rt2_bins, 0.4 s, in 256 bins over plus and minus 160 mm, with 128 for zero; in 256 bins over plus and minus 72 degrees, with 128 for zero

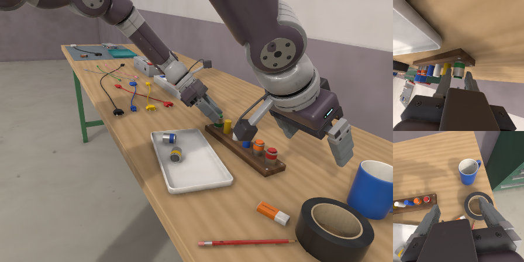R 702 -147 170, 65 9 -75, 15 -99 1, 94. L 712 241 57, 61 -46 -65, 60 80 0, 34. Camera 358 -425 369, 36 82 -45, 93 -37 7

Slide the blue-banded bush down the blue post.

0 128 128 128 128 128 128 0 89 122 158 129 130 133 125
